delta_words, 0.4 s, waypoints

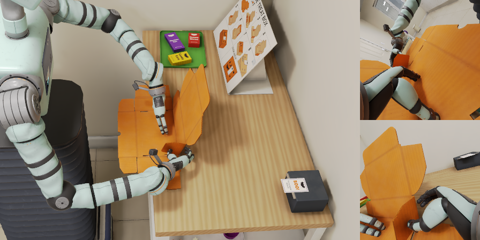R 73 1286 1039, -8 40 91, 100 0 9, 42, tips 12 13 104, 18 67 105, 3 68 105. L 11 1318 1199, 21 98 3, -18 1 98, 81, tips 13 10 102, 18 -87 105, 3 -90 105. Base. Camera 2190, 4 73 68, 100 -6 0

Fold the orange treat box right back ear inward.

R right 13 down 3 away 50 tipaway 9 tipleft 1 open 2t501497500i500500500m500499500 L left 1 down 9 away 1 tipaway 1 tipleft 1 close 10t502496501i500498499m503502501 B500500500
